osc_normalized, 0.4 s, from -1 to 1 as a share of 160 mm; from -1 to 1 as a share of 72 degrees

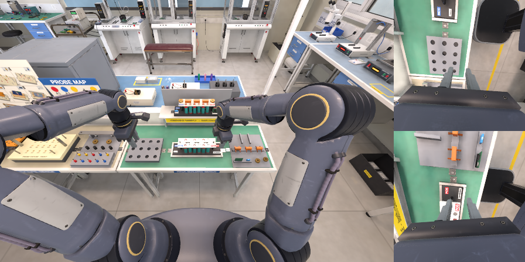R 461 -116 115, 0 0 -100, -98 -18 0, 36. L 418 272 186, 0 0 -100, -100 0 0, 30. Base. Head 0 50. Camera 50 1 696, 64 0 -77, 0 -100 0

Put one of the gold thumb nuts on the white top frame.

[-0.128, -0.575, -0.109, -0.001, -0.001, 0.114, 0.35, 0.000, -0.002, 0.000, 0.000, 0.000, 0.000, 0.46, 0.000, 0.000, 0.000, 0.000, 0.000]
